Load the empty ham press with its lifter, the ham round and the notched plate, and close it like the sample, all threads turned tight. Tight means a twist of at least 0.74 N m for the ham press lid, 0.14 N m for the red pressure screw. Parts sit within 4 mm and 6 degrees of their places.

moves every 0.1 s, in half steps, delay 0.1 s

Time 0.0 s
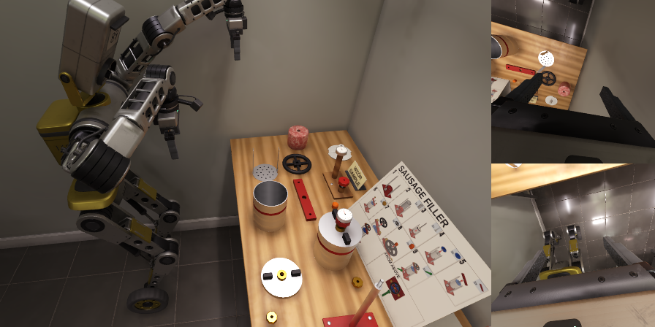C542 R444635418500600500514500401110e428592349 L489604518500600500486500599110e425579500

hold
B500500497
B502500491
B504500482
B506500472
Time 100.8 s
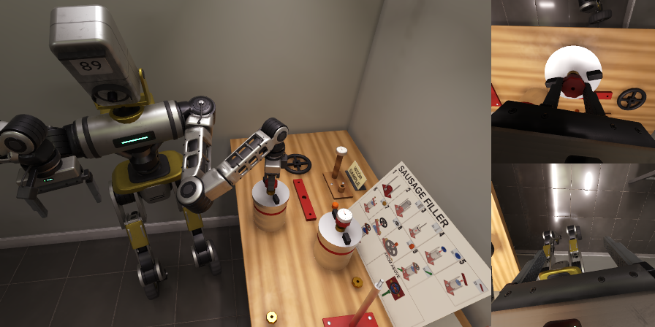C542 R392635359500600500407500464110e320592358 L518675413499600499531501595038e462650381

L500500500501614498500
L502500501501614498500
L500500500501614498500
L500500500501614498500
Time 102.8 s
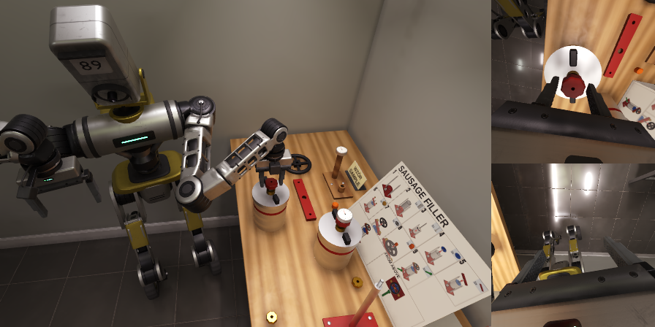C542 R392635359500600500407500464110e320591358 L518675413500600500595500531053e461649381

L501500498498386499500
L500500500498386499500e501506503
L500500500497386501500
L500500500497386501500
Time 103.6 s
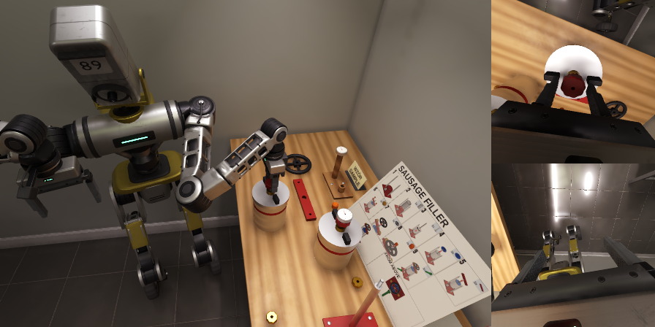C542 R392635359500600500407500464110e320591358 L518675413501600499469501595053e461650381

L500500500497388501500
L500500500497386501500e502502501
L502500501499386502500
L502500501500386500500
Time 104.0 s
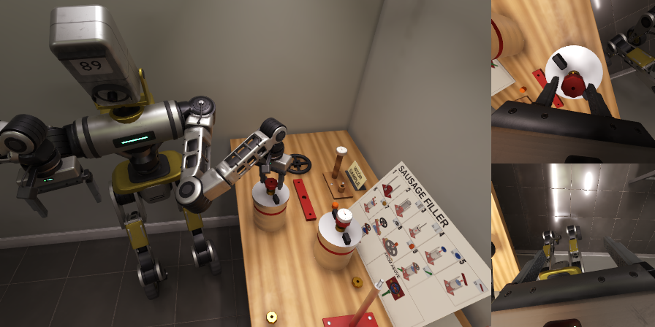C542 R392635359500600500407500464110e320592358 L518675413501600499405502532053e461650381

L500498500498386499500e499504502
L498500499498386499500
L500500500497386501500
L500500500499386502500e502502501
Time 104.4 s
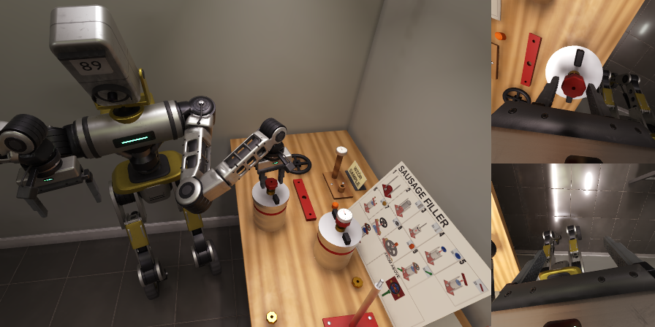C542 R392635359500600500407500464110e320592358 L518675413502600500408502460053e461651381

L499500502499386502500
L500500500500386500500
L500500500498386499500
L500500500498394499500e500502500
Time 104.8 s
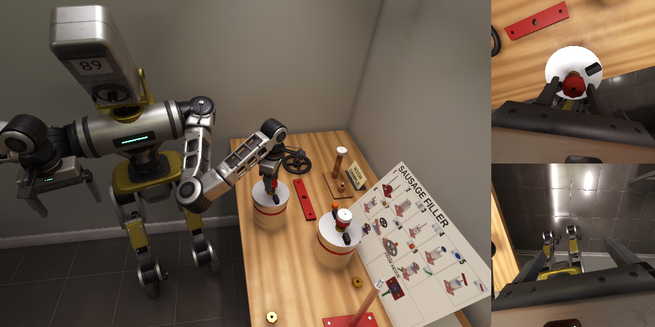C542 R392635359500600500407500464110e320591358 L518675413501600501478501402053e461650381

L500500500500434500500
L500500500500476500473
L500500500500504500500
L502500501501522498500
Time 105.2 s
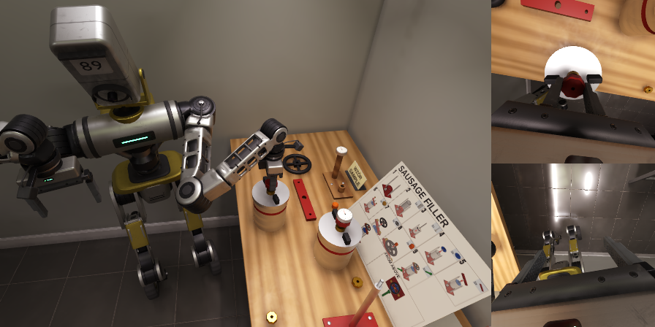C542 R392635359500600500407500464110e320592358 L518675413501600501507501400038e461651381

L501500503503558499500
L501500503503590499500
L501500503503606499500
L501500503503610499500
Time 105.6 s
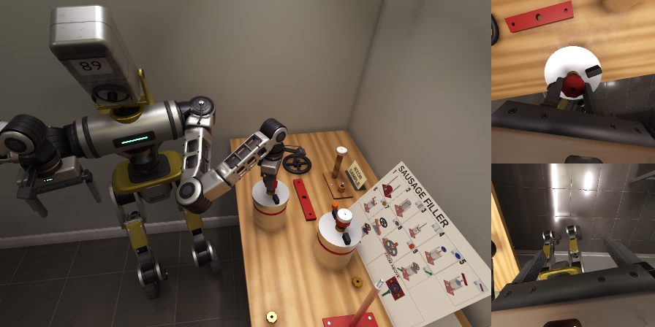C542 R392635359500600500407500464110e320592358 L518675413502600500460501408038e461651381

L501500503503610499500
L501500503503608499500e498498499
L501500503503608497500
L503500503504610495500
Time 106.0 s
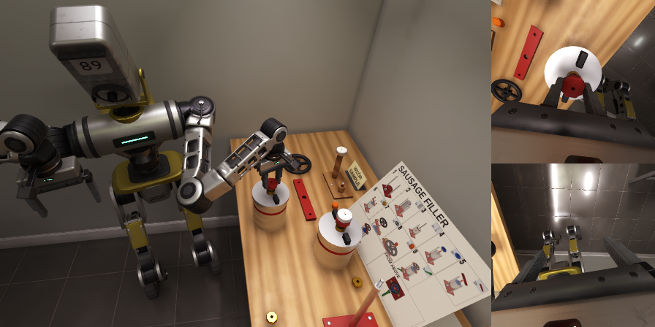C542 R392635359500600500407500464110e320591358 L518675413501600499404501474038e461651381

L503500503504610495500e496502500
L503500503504610495500
L501500503501610496500
L502500501501610496500e496496499
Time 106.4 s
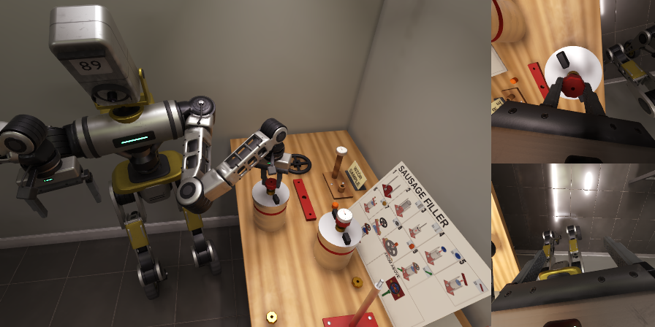C542 R391635359500600500407500464110e320591358 L518675413501600499414501551038e461651381

L502500501501610496500
L502500501501610498500
L502500501501608498500e498498499
L502500501501608498500
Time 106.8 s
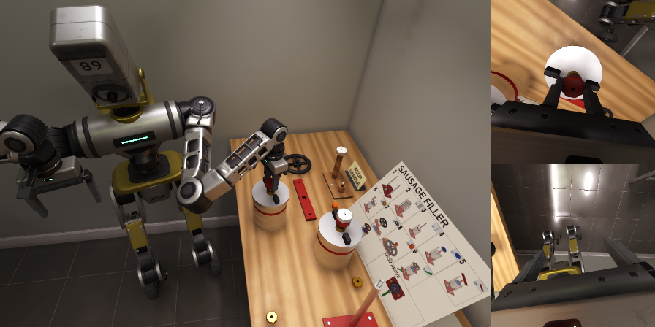C542 R391635359500600500407500464110e320591358 L518675413500600499477501597038e461651381

L502500501501610498500
L502500501501610498500e499496497
L502500501501608498500
L503500499501608496500
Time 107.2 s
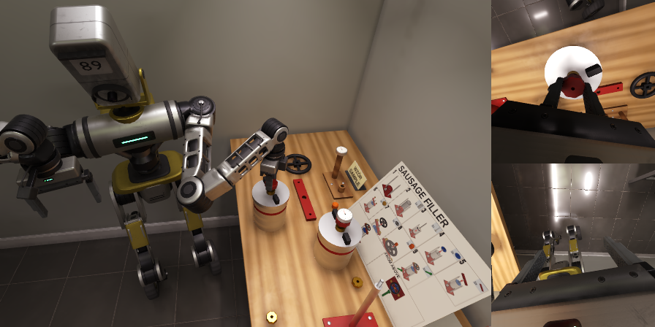C542 R391635359500600500407500464110e320592358 L518675413499600499553501585038e462650381

L503500499501610498500
L501500498501610498500
L500500500501610496500e493500501
L500500500501606498500
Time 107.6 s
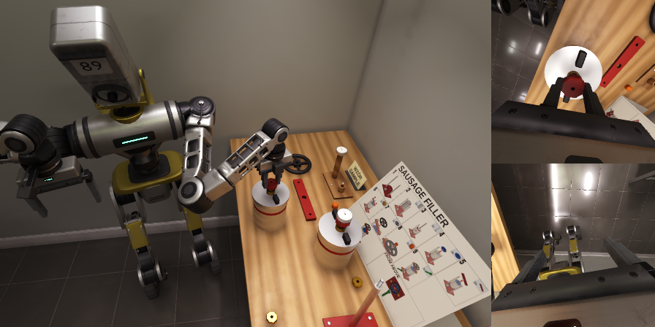C542 R392635359500600500407500464110e320591358 L518675413499600500598501521038e462651381

L501500498501588498500
L501500498499568497500
L500500500499560497500
L500500500499556497500
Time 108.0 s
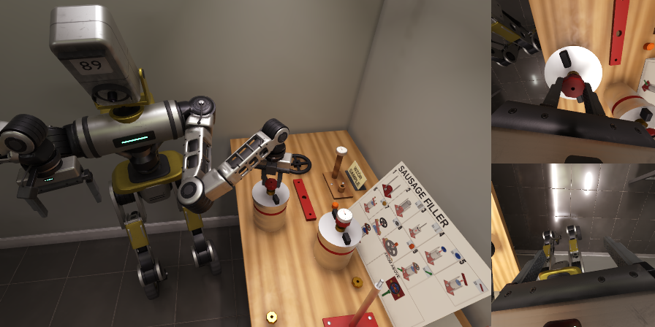C542 R392635359500600500407500464110e320591358 L518675413499600500594501467038e462651381

L500500500499536497500
hold
hold
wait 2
L501500498501502498522
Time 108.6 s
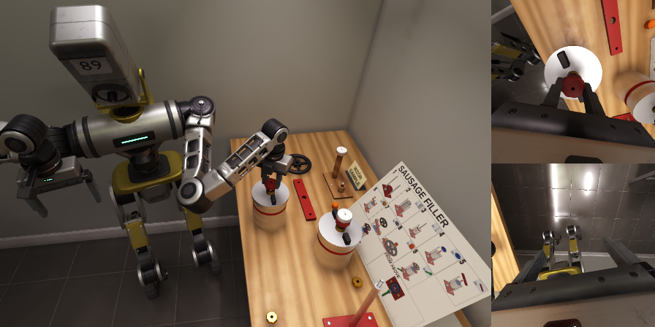C542 R391635359500600500407500464110e320591358 L518675413499600500588501453038e462651381

hold
hold
hold
L502494505e502484494
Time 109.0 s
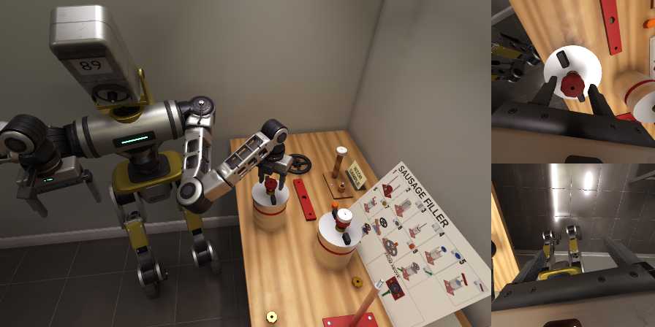C542 R392635359500600500407500464110e320591358 L518675413500600501588500452060e461651381

L506482511
L512468518500498500500e527460491
L520458525500496500500e533438487
L538462535500480500503e548420489
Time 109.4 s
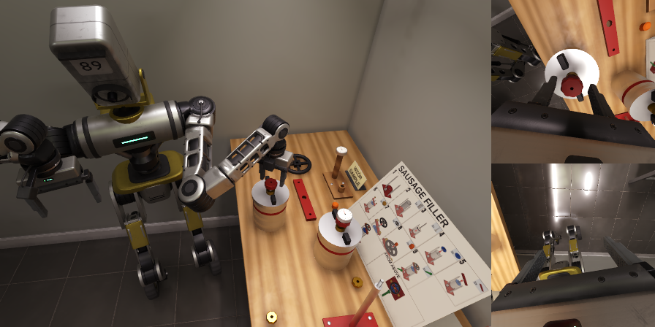C542 R392635359500600500407500464110e320591358 L519671415500600501588500453060e464647380

L562476544500456500500e566418496
Re502498501 L583490551498440499500e582418509
L592498554499436497500e592420524
L595506558501440498503e594440533
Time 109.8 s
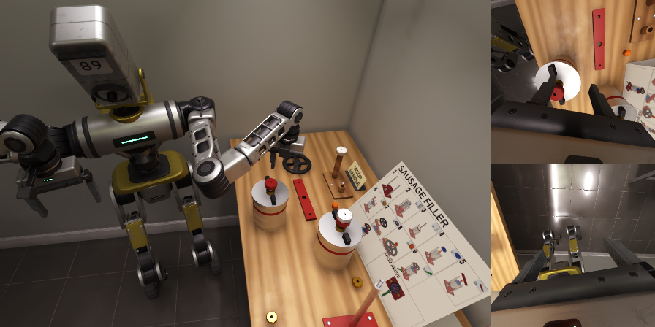C542 R392635359500600500407500464110e320591358 L531666424500600500598500478063e478629379

L595512559501446498500e596476541
L594516561501452498500e598500550
L593520563501456498500e594504557
L593520563501458498500e589506564
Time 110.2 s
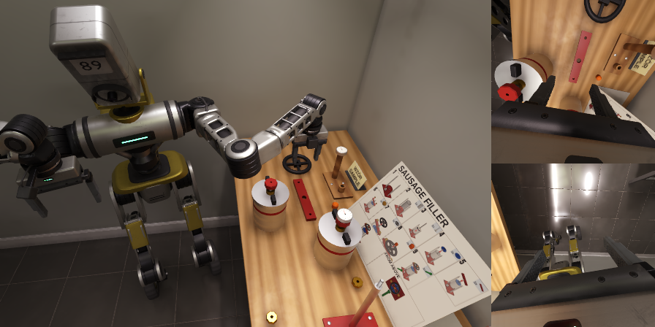C542 R392635359500600500407500464110e320591358 L551668436500600500598500518066e498622388

L591520564499460497500
L591520564499460497503
L591520564500460500500
L591520562500460500500
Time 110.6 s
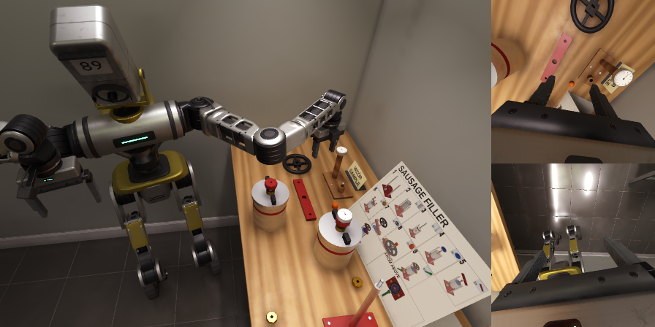C542 R392635359500600500407500464110e320591358 L573673452500600500587500550069e520623407

L589520562501462498500
L574516551501468498500
L552512536501478498500
L529506518501488498500
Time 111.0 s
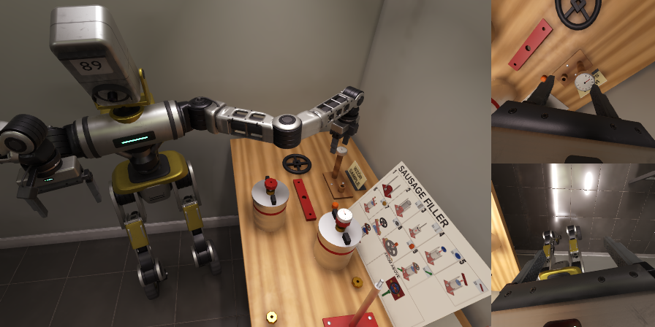C542 R392635359500600500407500464110e320591358 L589676462500600500573500568069e529625422

L512502507501494498500
hold
hold
L500500500
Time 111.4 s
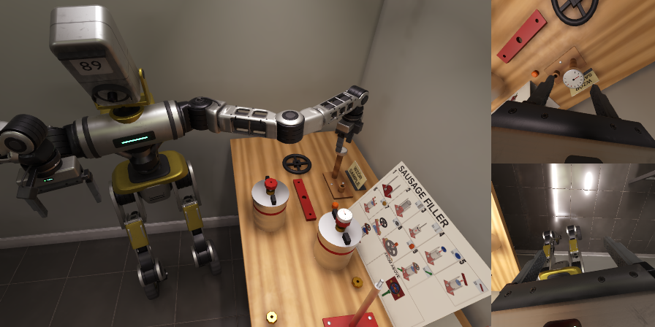C542 R392635359500600500407500464110e320591358 L592677465501600500569499573069e531625427

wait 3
L499510502499500502496
L499520502499500502495
L499530502
L500534500
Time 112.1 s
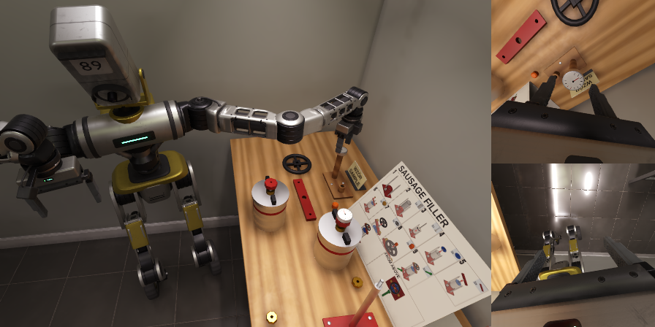C542 R392635359500600500407500464110e320591358 L592680465500600500569500573064e531627427

L500530500
L500522500
L500512500
L500506500500500500466
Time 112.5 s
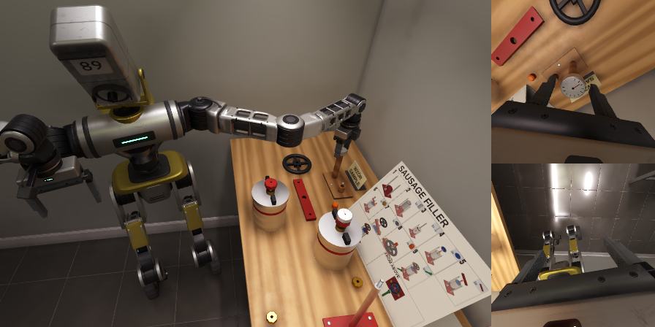C542 R392635359500600500407500464110e320591358 L592685465500600500569500573064e531630427

hold
hold
hold
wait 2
L500486500
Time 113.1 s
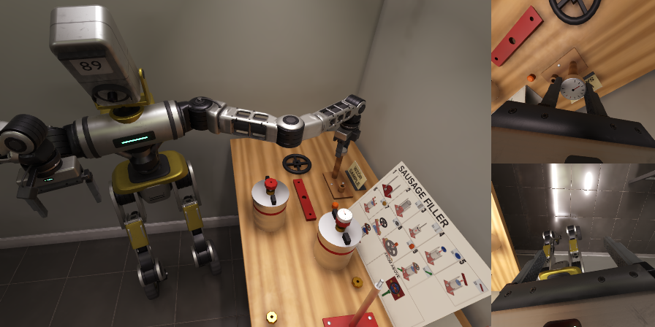C542 R392635359500600500407500464110e320591358 L592686465500600500569500573042e531630427

L500466500
L498436499e500466500
L498410499e502454505
L500396500e500444511
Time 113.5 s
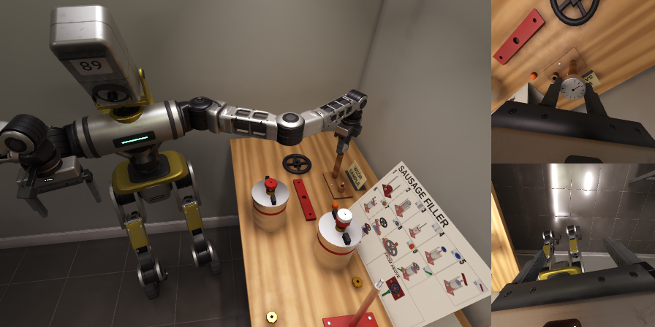C542 R392635359500600500407500464110e320591358 L592676465500600500569500573042e531623427

L499392502
L500390500
L496394499500502500500
L475410481500508500500e486448488
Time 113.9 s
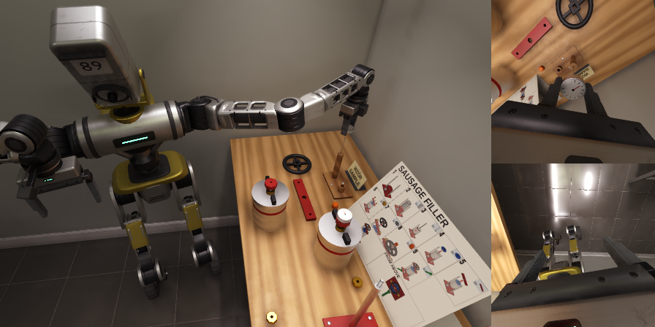C542 R392635359500600500407500464110e320591358 L592656465500600500569500573042e531615430

L452428464500518500500e464440449
L431456447500526500500e445448416
L418480437502528501500e433454404
L410492434501530503500e426468406
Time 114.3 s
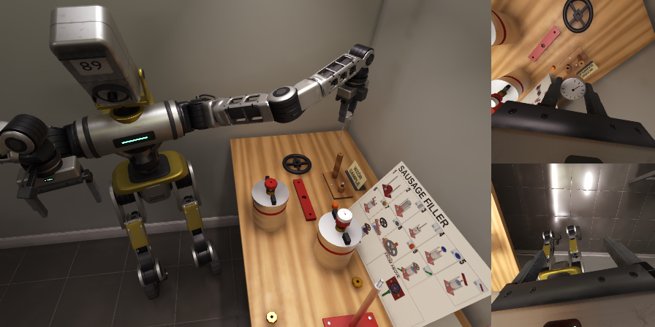C542 R391635359500600500407500464110e320591358 L581640457501600499578500562042e520601416

L408492433501532503500e425482414
L410492434501532503500
L413492433499532502500
L413494433499532502500e405476441
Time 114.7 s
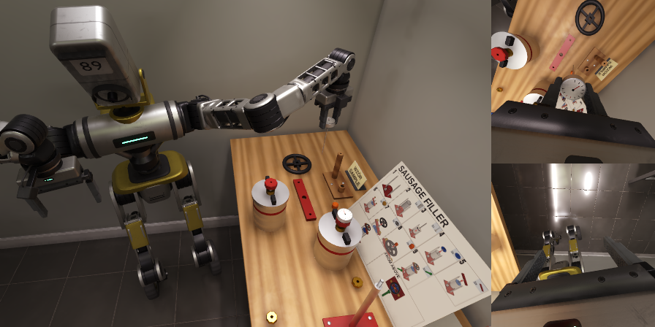C542 R392635359500600500407500464110e320591358 L562638443500600500590500543042e504598399

L411494432502532501500e396474448
L410492434502532501500
L412492435500530500500
L413492433499530502500
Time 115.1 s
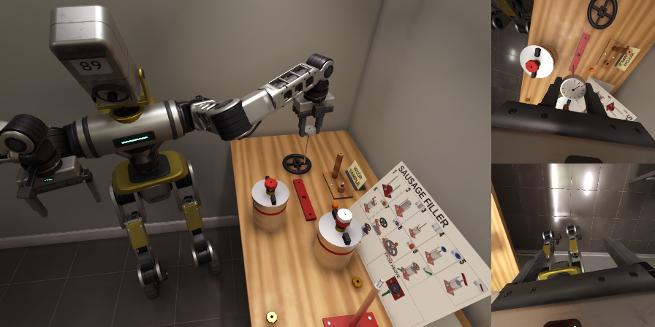C542 R391635359500600500407500464110e320591358 L543636429501600500598499521042e481595388

L413492433501530503500
L419492439501528503500
L428492448500526500500e429538478
L444494458499520502500e469574470
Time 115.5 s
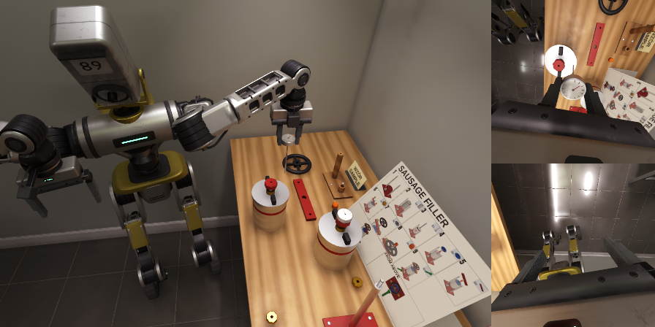C542 R391635359500600500407500464110e320591358 L525634416500600500600500500042e462600383

L461498467499514502500e497576475
L480500481499510502500e503548486
Le504518495
hold
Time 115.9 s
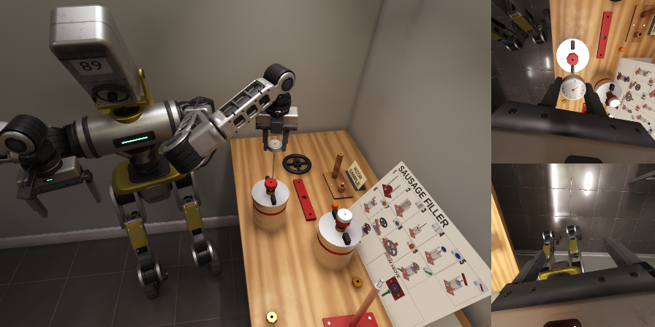C542 R392635359500600500407500464110e320591358 L518633410500600500600500490042e461611380

hold
hold
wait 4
L500502500
L499504504
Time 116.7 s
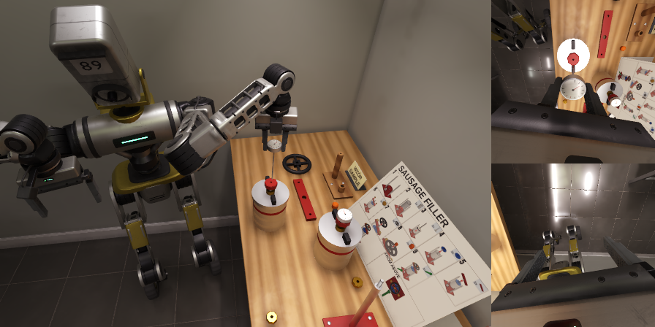C542 R392635359500600500407500464110e320591358 L518633410500600500600500490042e461611379

L496506505502500501500
L496506505
L498508506e503512497
L499508508
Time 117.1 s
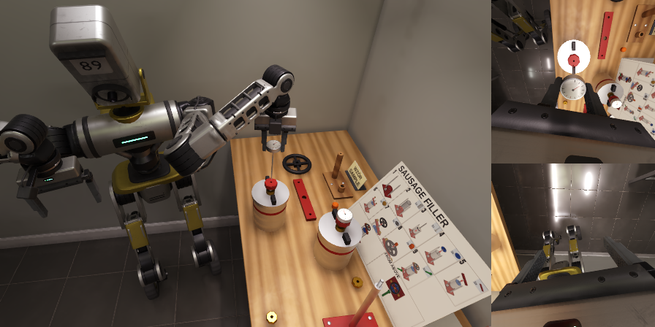C542 R392635359500600500407500464110e320591358 L518635411499600500600501490042e461611379

L499508508
L500508506503500499500
L500508504
L500508504
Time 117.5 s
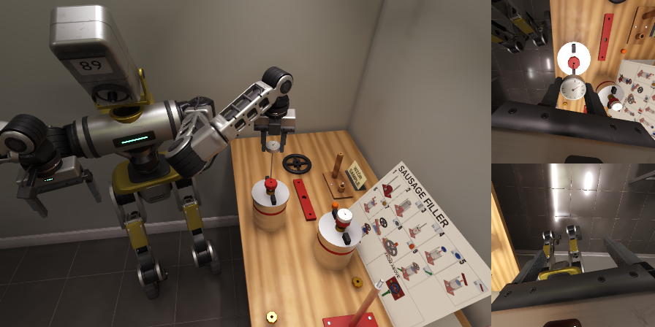C542 R392635359500600500407500464110e320591358 L517637413500600502600500490042e462614379

L499510502
L499510502
L500510500
L500510500
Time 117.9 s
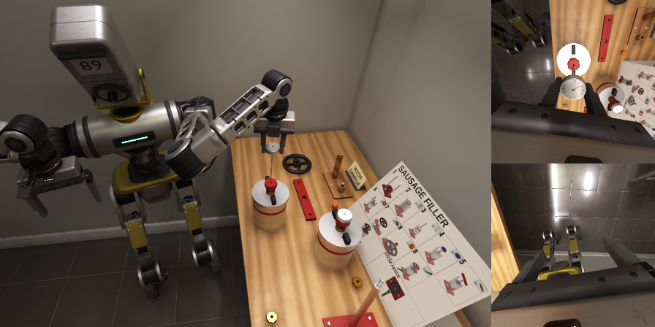C542 R392635359500600500407500464110e320591358 L517639413500600502600500490042e461615379

L500510500e503516497
L500510500
hold
hold
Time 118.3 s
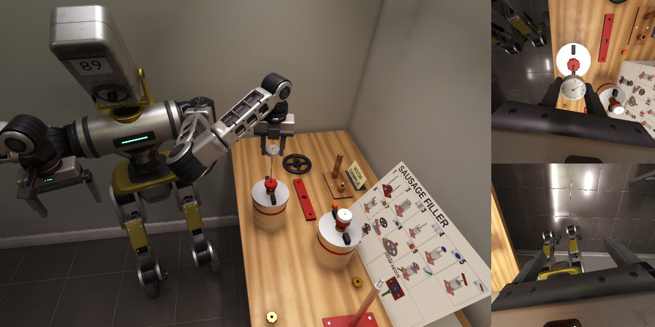C542 R392635359500600500407500464110e320591358 L517641413500600501600500490042e462617378

hold
L500514500
L500528500e503528497
L499540502e504542495
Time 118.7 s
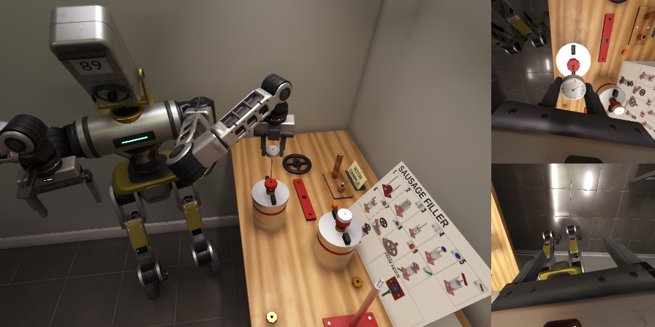C542 R392635359500600500407500464110e320591358 L517642413500600501600500490042e462618378

L499546502e505544498
L500550500e501548496
L500552500e502550501
L500552500e501550503
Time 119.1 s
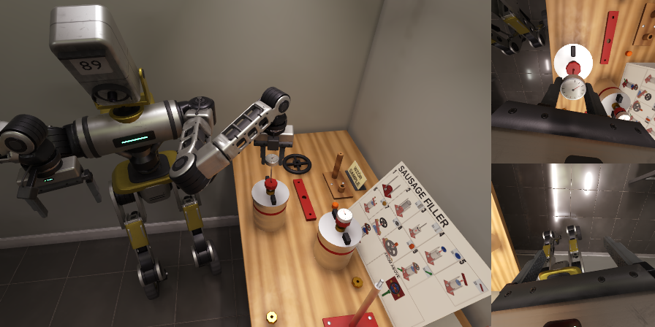C542 R392635359500600500407500464110e320591358 L517651413500600502600500490042e462627377

L498552499e500556504
L498550499e498558506
L500550500e499550508
L502542501e499538508
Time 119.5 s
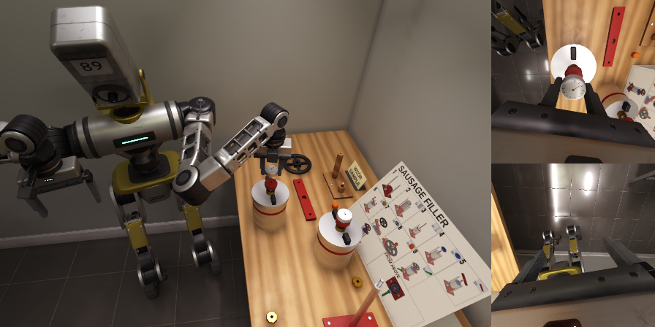C542 R392635359500600500407500464110e320591358 L517664413500600502600500490042e462642379

L502536501499500502500e500532506
L501526503e500522504
L499518502e499516504
L500508500
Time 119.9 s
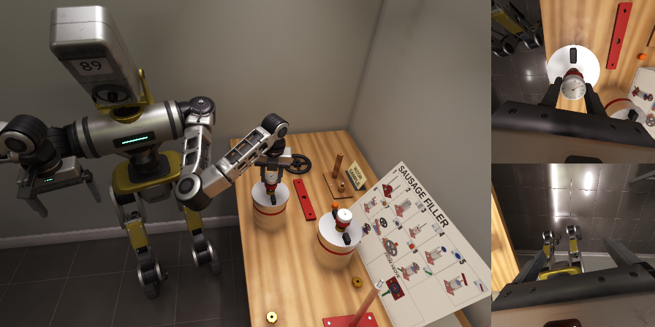C542 R392635359500600500407500464110e320592358 L518671413499600501600501490042e461647380

hold
hold
L500500500500500500524
hold
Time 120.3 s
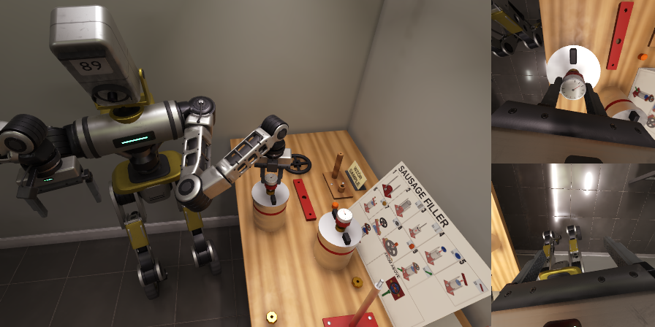C542 R392635359500600500407500464110e320591358 L518671413499600501600501490044e461647380

hold
hold
L499494502500500500503
L499480504
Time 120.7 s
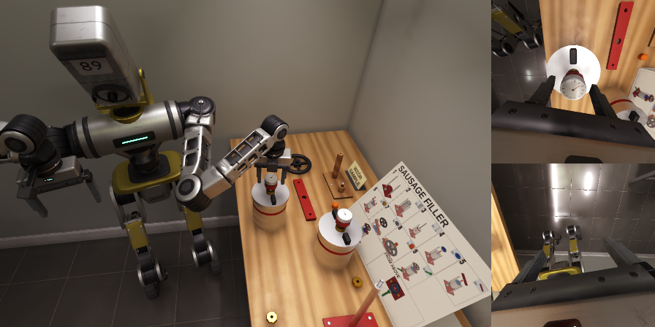C542 R392635359500600500407500464110e320591358 L518671413499600501600501490066e461647380

L501460509500500500507e512464492
L505440515e522442489
L518426520500500500515e532420489
Re501504498 L537418526e540392497
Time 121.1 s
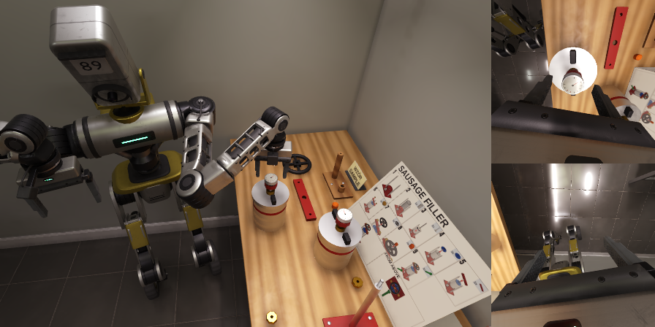C542 R391635359500600500407500464110e320592358 L518662416499600501600501490089e466635378

L550416526500500500514e539372505
L554418526e536368519
L546432520500500500505e528400522
L533452513e519436518
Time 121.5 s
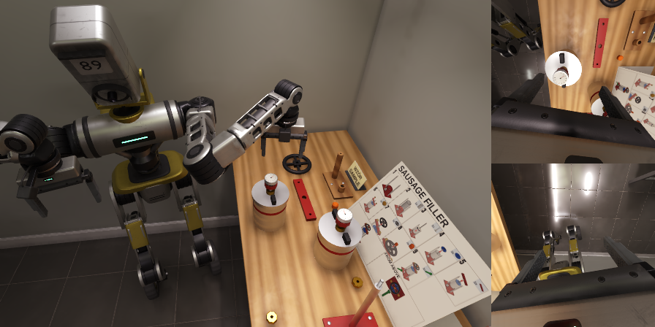C542 R392635359500600500407500464110e320592358 L529644421499600501600501490110e474610381

L519474507e508464512
L507490503e500484504
hold
hold
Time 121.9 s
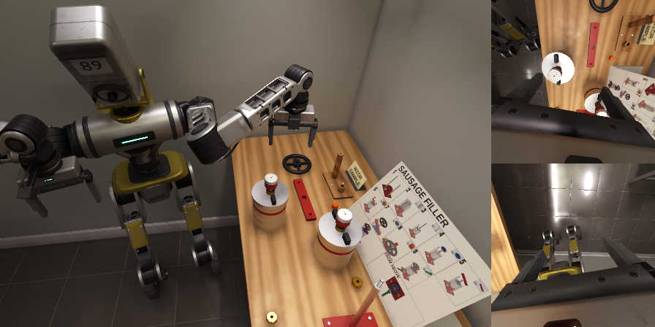C542 R391635359500600500407500464110e320592358 L532639423499600501600501490110e475605383

hold
L500500500
hold
hold
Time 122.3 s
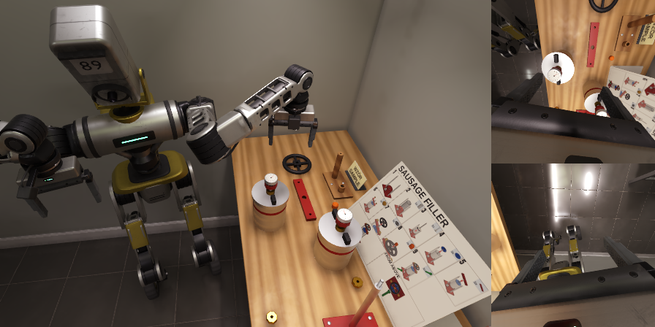C542 R392635359500600500407500464110e320592358 L532639422499600501600501490110e475605383

hold
hold
hold
hold
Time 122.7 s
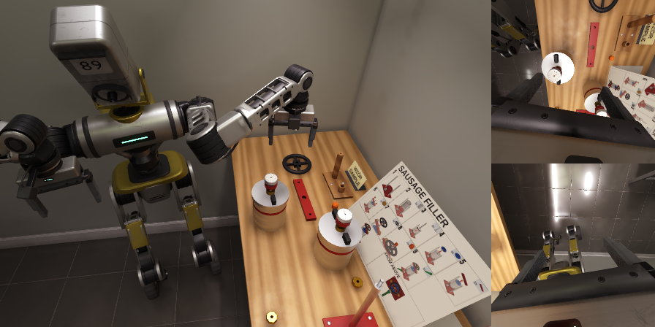C542 R392635359500600500407500464110e320592358 L532639422499600501600501490110e475605383

done
